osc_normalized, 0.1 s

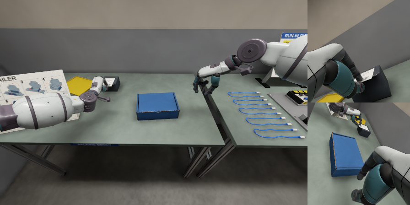R 680 -256 200, -1 0 -100, 52 86 0, 16, tips 21 33 153, 23 83 155, 9 55 93. L 891 347 83, 73 -1 -69, -68 -14 -72, 0, tips 22 -46 153, 25 -68 155, 9 -55 79. Base. Camera 203 0 585, 72 0 -70, 0 -100 0

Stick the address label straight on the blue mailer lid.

[0.000, 0.000, 0.000, 0.000, 0.000, 0.000, 0.73, 0.000, 0.000, 0.000, 0.000, 0.000, 0.000, 0.000, 0.000, 0.000, 0.000, 0.000, 0.000, 0.000, 0.000, 0.000, 0.99, 0.000, 0.000, 0.000, 0.000, -0.013, 0.000, 0.000, 0.000, 0.000, 0.000, 0.000, 0.000]
